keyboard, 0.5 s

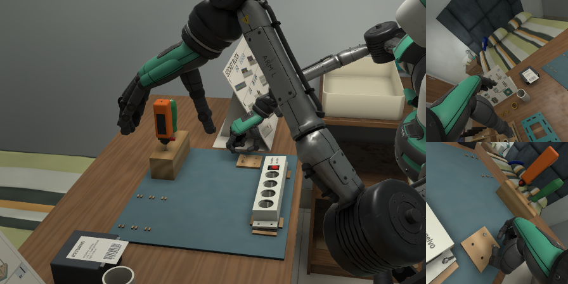R 71 746 1378, 0 100 0, -99 0 -17, 9, tips 17 30 107, 18 65 108, 6 43 74, -10 40 66, -21 39 59. L -73 313 678, 0 100 1, 98 1 -20, 96, tips 15 12 123, 21 -106 124, 4 -106 125, -13 -107 122, -28 -104 102. Base. Camera 775, -1 45 89, 100 3 0

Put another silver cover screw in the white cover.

R> f13
